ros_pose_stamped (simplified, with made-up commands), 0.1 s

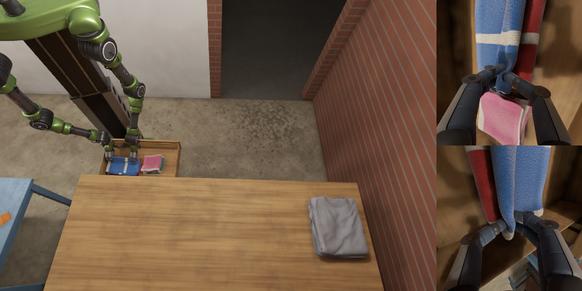R 155 -74 696, 47 -22 -86, 82 -25 51, 3, tips 0 -9 143, 12 11 145, -12 12 146. L 206 91 696, 42 -34 -84, -82 25 -51, 0, tips 0 0 143, 12 -14 149, -12 -21 144. Base. Camera 1064 483 2293, -44 14 -89, 29 96 0
right_pose: {position: {x: 0.1552, y: -0.0735, z: 0.6964}, orientation: {x: 0.779, y: 0.567, z: 0.132, w: 0.234}}
right_gripper: {position: 0.0031}
right_thumb: {thumb_x: 0.0000, thumb_y: -0.0087, thumb_z: 0.1434}
right_index: {index_x: 0.0115, index_y: 0.0112, index_z: 0.1454}
right_middle: {middle_x: -0.0115, middle_y: 0.0118, middle_z: 0.1462}
left_pose: {position: {x: 0.2060, y: 0.0911, z: 0.6957}, orientation: {x: -0.550, y: 0.787, z: -0.269, w: 0.079}}
left_gripper: {position: 0.0002}
left_thumb: {thumb_x: 0.0000, thumb_y: -0.0003, thumb_z: 0.1432}
left_index: {index_x: 0.0115, index_y: -0.0140, index_z: 0.1495}
left_middle: {middle_x: -0.0115, middle_y: -0.0213, middle_z: 0.1444}
base: {forward: 0.0000, left: 0.0000, turn_left: 0.000}

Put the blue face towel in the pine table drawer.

right_pose: {position: {x: 0.1549, y: -0.0739, z: 0.6966}, orientation: {x: 0.780, y: 0.566, z: 0.132, w: 0.234}}
right_gripper: {position: 0.0000}
right_thumb: {thumb_x: 0.0000, thumb_y: 0.0103, thumb_z: 0.1333}
right_index: {index_x: 0.0115, index_y: -0.0038, index_z: 0.1384}
right_middle: {middle_x: -0.0115, middle_y: -0.0062, middle_z: 0.1382}
left_pose: {position: {x: 0.2064, y: 0.0911, z: 0.6953}, orientation: {x: -0.550, y: 0.787, z: -0.268, w: 0.078}}
left_gripper: {position: 0.0000}
left_thumb: {thumb_x: 0.0000, thumb_y: -0.0193, thumb_z: 0.1312}
left_index: {index_x: 0.0115, index_y: 0.0150, index_z: 0.1355}
left_middle: {middle_x: -0.0115, middle_y: -0.0123, middle_z: 0.1414}
base: {forward: 0.0001, left: 0.0000, turn_left: 0.000}
